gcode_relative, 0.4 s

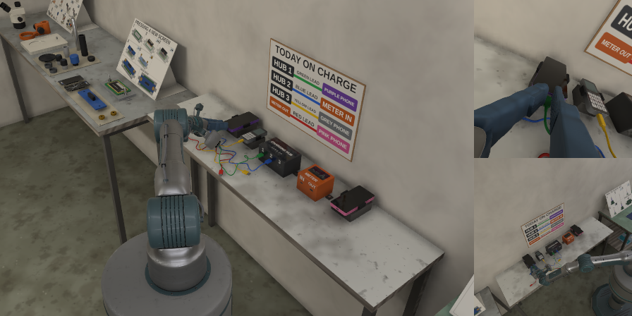R 452 755 907, 91 20 -36, 27 -95 14, 10. Base. Camera -171 -862 2024, 31 74 -59, 92 -38 1

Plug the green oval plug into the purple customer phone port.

G91 G1 X2.8 Y0.4 Z-0.4 A0.0 B0.0 C0.0 S5.6
